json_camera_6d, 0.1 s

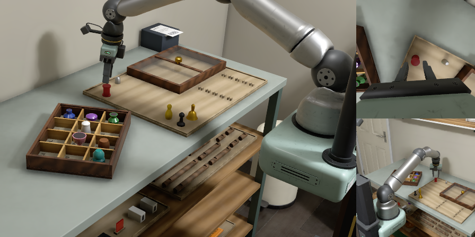R -231 -137 1815, -17 86 47, 7 -47 88, 38. Camera 834, 8 -88 -47
{"arm": {"position": [-0.231, -0.137, 1.815], "rotation": [-0.984, -0.178, -0.021, 0.066, -0.469, 0.881], "gripper": 0.038}}

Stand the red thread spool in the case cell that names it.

{"arm": {"position": [-0.232, -0.123, 1.823], "rotation": [-0.984, -0.178, -0.021, 0.066, -0.469, 0.881], "gripper": 0.038}}
